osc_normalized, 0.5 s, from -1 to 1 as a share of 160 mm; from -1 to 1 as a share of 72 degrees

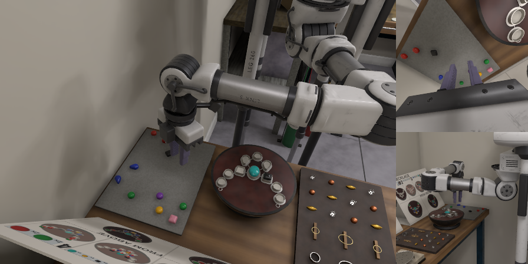R 618 -246 96, 7 -4 -100, 52 85 0, 27. Camera 994 -75 590, -67 -22 -71, -32 95 1

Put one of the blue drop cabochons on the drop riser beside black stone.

[0.065, -0.650, -0.222, -0.022, -0.030, -0.246, 0.50]
